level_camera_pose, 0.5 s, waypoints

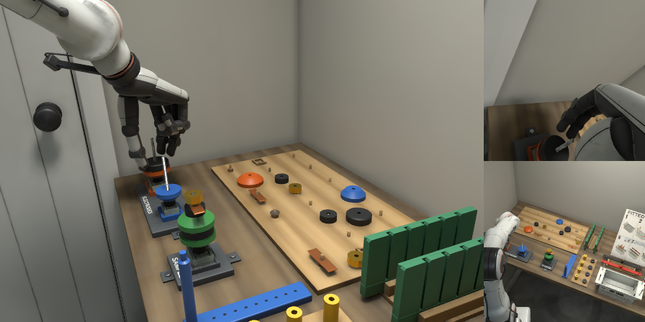R -195 282 757, 0 100 1, 40 -1 92, 58, tips 22 27 177, 33 106 178, 9 106 178, -14 57 93, -31 55 84. Camera 1228, -2 38 93, 100 5 0
R451570439500600501540499592058t500500500i500500500m500500500r500500500l500500500

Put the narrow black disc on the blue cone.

R470570431501600501539499592022t501520496i499489499m500489497r499500498l501500498
